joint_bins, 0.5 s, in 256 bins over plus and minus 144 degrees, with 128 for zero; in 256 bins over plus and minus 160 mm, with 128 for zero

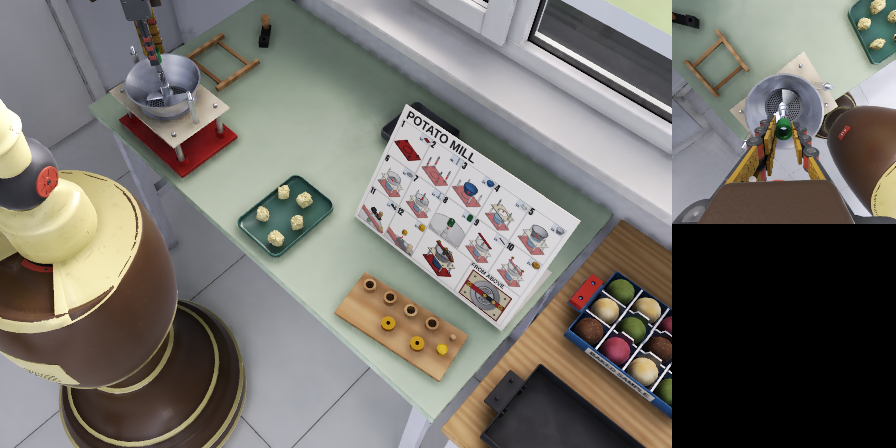R joints -1 -3 26 110 0 47 59, 474 7 268, -1 0 -100, -86 -52 0, 23. Torso joints 183. Base. Camera -400 -725 1254, 50 17 -85, 33 -94 0

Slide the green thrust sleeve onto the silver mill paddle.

128 128 128 128 128 127 128 30 128 128 128 128
